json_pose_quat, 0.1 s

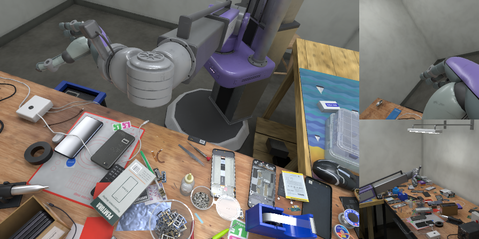R 708 319 357, 84 -46 -28, -45 -89 9, 93, tips 15 -10 122, 21 103 119, 4 105 123, -13 105 119, -28 101 98. Camera 661 742 601, -32 -54 -78, -90 42 8
{"arm": {"position": [0.708, 0.319, 0.357], "rotation": [0.174, 0.784, -0.160, 0.573], "gripper": 0.093, "thumb": [0.015, -0.010, 0.122], "index": [0.021, 0.103, 0.119], "middle": [0.004, 0.105, 0.123], "ring": [-0.013, 0.105, 0.119], "little": [-0.028, 0.101, 0.098]}}

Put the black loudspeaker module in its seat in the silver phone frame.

{"arm": {"rotation": [0.174, 0.784, -0.160, 0.574], "gripper": 0.083, "index": [0.017, 0.103, 0.119], "middle": [0.004, 0.066, 0.117], "ring": [-0.013, 0.069, 0.120], "little": [-0.027, 0.082, 0.105]}}
